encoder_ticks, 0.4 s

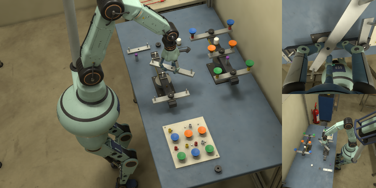R joints -4 12 120 -1 40 133, 390 25 165, 0 -1 -100, -62 -79 0, 40, tips 0 -23 148, 25 17 147, -25 17 147. Torso joints 287. Base. Camera 67 -1248 1597, 7 62 -78, 97 -23 -9
2004,2187,3418,2032,2504,3562,40,0,-23,148,25,17,147,-25,17,147,287,0,0,2048

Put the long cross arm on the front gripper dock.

1848,2177,3440,2010,2497,3517,25,0,3,135,16,-3,141,-18,-2,141,288,0,0,2048
